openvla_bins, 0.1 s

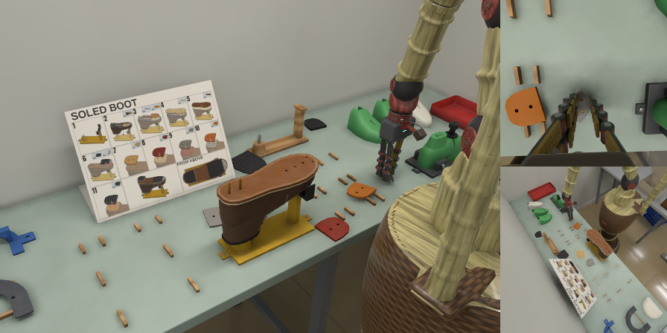R 416 11 1426, -2 83 56, 83 -30 48, 23. Base. Camera 835, 2 -83 -56

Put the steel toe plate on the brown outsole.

123 119 117 128 128 128 36 128 128 128
